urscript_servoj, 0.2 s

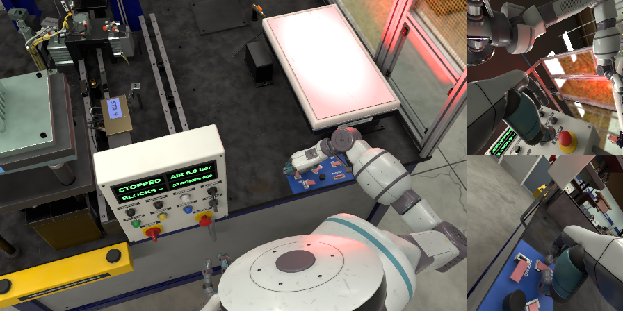R joints -12 44 28 107 90 -69 -76, 444 -519 12, 26 3 -97, 49 86 16, 2, tips 24 41 134, 27 72 135, 9 55 84. L joints -12 29 -27 128 -24 42 -7, 335 -37 181, 78 -60 14, 48 44 -76, 50, tips 21 -23 153, 30 -93 154, 6 -93 154. Torso joints 538. Base. Camera -23 203 1413, 41 -36 -84, -68 -74 -1
servoj([-0.2156, 0.7741, 0.4893, 1.8711, 1.5631, -1.1970, -1.3203]) # right
rq_move(252) # right
set_thumb([0.024, 0.041, 0.134]) # right
set_index([0.027, 0.072, 0.135]) # right
set_middle([0.009, 0.055, 0.084]) # right
servoj([-0.2133, 0.4999, -0.4741, 2.2295, -0.4240, 0.7416, -0.1159]) # left
rq_move(148) # left
set_thumb([0.021, -0.023, 0.153]) # left
set_index([0.030, -0.093, 0.154]) # left
set_middle([0.006, -0.093, 0.154]) # left
set_torso([0.538])
set_base([0.000, 0.000, 0.0000])

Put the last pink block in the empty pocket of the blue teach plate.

servoj([-0.1977, 0.8142, 0.4564, 1.8535, 1.5578, -1.2247, -1.2607]) # right
rq_move(254) # right
set_thumb([0.025, 0.044, 0.133]) # right
set_index([0.027, 0.070, 0.134]) # right
set_middle([0.009, 0.054, 0.084]) # right
rq_move(147) # left
set_thumb([0.021, -0.022, 0.153]) # left
set_index([0.030, -0.093, 0.155]) # left
set_base([0.000, 0.000, -0.0003])
